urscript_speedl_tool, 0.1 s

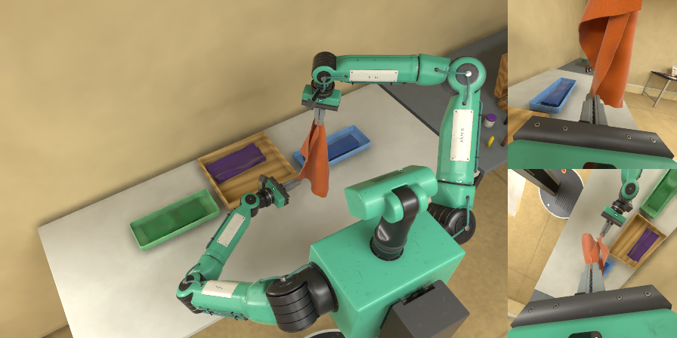R 183 1048 1074, 1 100 0, -95 1 30, 2. L 128 1369 1079, 84 6 54, 54 0 -84, 2. Base. Camera 1566, -2 77 64, 100 2 0

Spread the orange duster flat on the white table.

speedl(in_tool([0.000, 0.000, 0.000, 0.00, 0.00, 0.00]), a=5) # right
rq_move(255) # right
speedl(in_tool([0.000, 0.000, 0.000, 0.00, 0.00, 0.00]), a=5) # left
rq_move(255) # left
set_base([0.000, 0.000, 0.00])
